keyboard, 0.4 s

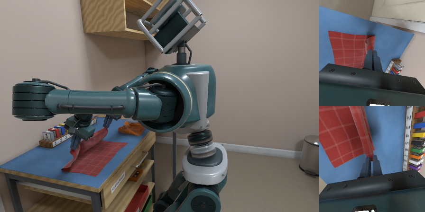R -307 396 1029, -42 90 13, -86 -44 26, 8. L -370 381 755, -42 90 13, -86 -44 24, 2. Base. Camera 1303, -1 27 96, 100 2 0

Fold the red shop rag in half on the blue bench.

R> d37 f18 s11 x4 L> d42 f21 s13 x2
